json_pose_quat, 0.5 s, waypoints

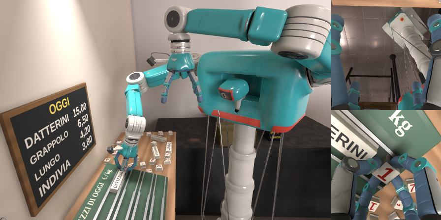R 506 -289 83, 22 -23 -95, -73 -68 0, 22, tips 0 -17 123, 18 0 123, 0 18 123, -18 0 122. L 418 -25 431, 0 0 -100, 0 -100 0, 126, tips 0 73 123, 73 0 123, 0 -73 123, -73 0 123. Base. Camera 846 372 573, -64 -71 -31, -73 68 -4
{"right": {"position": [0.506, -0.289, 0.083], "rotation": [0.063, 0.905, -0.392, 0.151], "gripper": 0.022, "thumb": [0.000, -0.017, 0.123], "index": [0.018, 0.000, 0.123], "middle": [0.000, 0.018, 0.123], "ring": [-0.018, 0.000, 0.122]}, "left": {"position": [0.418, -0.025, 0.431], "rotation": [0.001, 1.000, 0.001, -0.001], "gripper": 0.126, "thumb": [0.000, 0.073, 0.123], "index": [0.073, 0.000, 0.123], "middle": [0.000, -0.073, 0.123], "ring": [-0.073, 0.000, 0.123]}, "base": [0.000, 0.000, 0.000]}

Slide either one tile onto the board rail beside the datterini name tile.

{"right": {"position": [0.514, -0.283, 0.081], "rotation": [0.052, 0.910, -0.394, 0.122], "gripper": 0.007, "thumb": [0.000, -0.011, 0.119], "index": [0.010, 0.000, 0.119], "middle": [0.000, 0.007, 0.118], "ring": [-0.009, 0.000, 0.119]}, "left": {"rotation": [0.000, 1.000, 0.000, -0.001]}, "base": [0.000, 0.000, 0.001]}
